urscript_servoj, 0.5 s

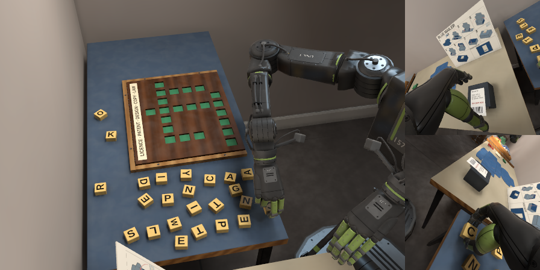R joints 76 63 -87 118 90 -49 -17, 409 -162 56, 1 0 -100, 38 93 0, 29, tips 15 25 124, 24 69 125, 6 69 125, -10 41 57, -22 41 52. L joints 105 36 -84 129 71 -95 92, 402 80 221, 1 0 -100, -100 0 -1, 96, tips 15 12 123, 21 -106 124, 4 -106 125, -13 -107 122, -28 -104 102. Torso joints 363. Base. Camera 934 306 1016, -38 -59 -71, -85 53 0
servoj([1.3194, 1.0961, -1.5098, 2.0546, 1.5635, -0.8476, -0.2960]) # right
rq_move(178) # right
set_thumb([0.015, 0.025, 0.124]) # right
set_index([0.024, 0.069, 0.125]) # right
set_middle([0.006, 0.069, 0.125]) # right
set_ring([-0.010, 0.041, 0.057]) # right
set_little([-0.022, 0.041, 0.052]) # right
servoj([1.8326, 0.6242, -1.4682, 2.2569, 1.2427, -1.6663, 1.6021]) # left
rq_move(0) # left
set_thumb([0.015, 0.012, 0.123]) # left
set_index([0.021, -0.106, 0.124]) # left
set_middle([0.004, -0.106, 0.125]) # left
set_ring([-0.013, -0.107, 0.122]) # left
set_little([-0.028, -0.104, 0.102]) # left
set_torso([0.363])
set_base([0.000, 0.000, 0.0000])

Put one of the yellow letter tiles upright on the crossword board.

servoj([1.3201, 1.3045, -1.4470, 2.0148, 1.5852, -0.8497, -0.2157]) # right
rq_move(218) # right
set_thumb([0.016, 0.041, 0.120]) # right
set_index([0.023, 0.061, 0.123]) # right
set_middle([0.006, 0.061, 0.123]) # right
set_ring([-0.011, 0.043, 0.056]) # right
set_little([-0.022, 0.042, 0.051]) # right
